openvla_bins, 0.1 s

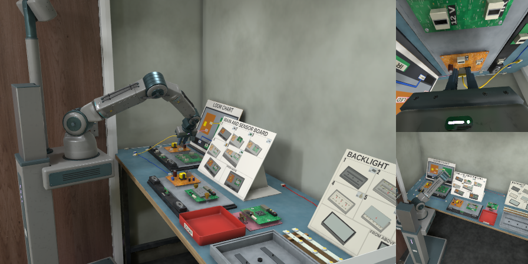R -92 57 2080, -29 62 73, -90 7 -42, 19. Base. Camera 1431, 0 -97 -23

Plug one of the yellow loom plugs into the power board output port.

129 130 128 128 128 128 0 128 128 128
